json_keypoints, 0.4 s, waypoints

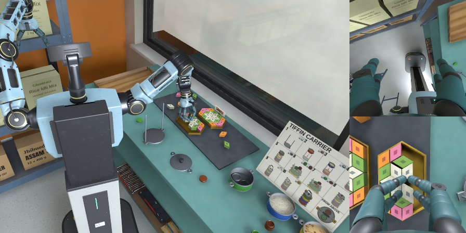R 191 -587 55, -33 -8 -94, -24 97 0, 1, tips 19 -10 129, 19 8 128, -19 19 131, -19 -19 131. L 511 164 439, 0 0 -100, 0 -100 0, 112, tips 19 66 131, 19 -66 131, -19 -66 131, -19 66 131. Base. Camera -946 9 1083, 71 -32 -62, -35 -93 8
{"right": {"points": [230.0, -577.8, 167.6, 193.0, -597.3, 54.6, 188.1, -576.8, 54.7], "thumb": [18.6, -9.6, 128.6], "index": [18.6, 7.6, 127.8], "middle": [-18.6, 18.9, 130.9], "ring": [-18.6, -18.8, 131.0]}, "left": {"points": [511.5, 163.7, 558.6, 511.2, 97.9, 438.6, 511.2, 229.6, 438.7], "thumb": [18.6, 66.1, 131.0], "index": [18.6, -66.1, 131.0], "middle": [-18.6, -66.1, 131.0], "ring": [-18.6, 66.1, 131.0]}, "base": [0.0, 0.0, 0.000]}

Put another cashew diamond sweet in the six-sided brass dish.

{"right": {"points": [230.4, -577.2, 167.5, 196.7, -612.1, 54.7, 184.2, -562.0, 54.8], "thumb": [18.6, -23.6, 130.6], "index": [18.6, 23.6, 130.8], "middle": [-18.6, 25.5, 130.9], "ring": [-18.6, -24.9, 131.1]}, "left": {"points": [511.7, 164.4, 558.5, 511.4, 98.6, 438.6, 511.5, 230.3, 438.5]}}
